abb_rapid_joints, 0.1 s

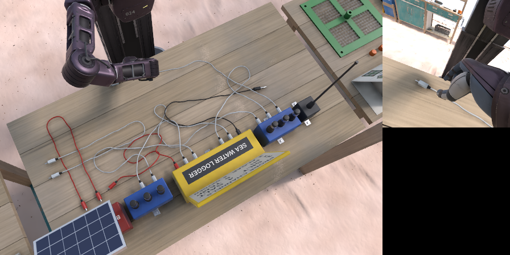R joints 105 26 -132 124 124 -73 -92, 257 -139 62, -4 -37 -93, -99 11 0, 15, tips 12 20 104, 13 59 105, 5 36 62, -8 33 56, -18 33 50. Torso joints 635. Base. Camera 884 -267 1231, -25 20 -95, 49 87 6
MoveAbsJ [104.9,26.5,-131.9,123.8,124.2,-72.8,-91.6], vmax, fine, tool0;
g_MoveTo 15.2;
Set_thumb [12.4,19.7,104.3];
Set_index [12.5,59.0,105.4];
Set_middle [5.3,36.1,62.0];
Set_ring [-8.2,33.4,55.6];
Set_little [-17.6,33.0,50.1];
Set_torso [634.9];
Set_base [0.0,0.0,0.0];

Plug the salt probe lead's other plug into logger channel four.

MoveAbsJ [104.6,26.9,-132.3,123.9,123.7,-72.6,-91.7], vmax, fine, tool0;
g_MoveTo 15.4;
Set_thumb [12.3,19.1,104.2];
Set_index [12.4,59.4,105.2];
Set_middle [5.2,36.4,62.0];
Set_ring [-8.2,33.3,55.5];
Set_little [-18.2,33.0,49.4];
Set_base [0.0,0.2,0.0];
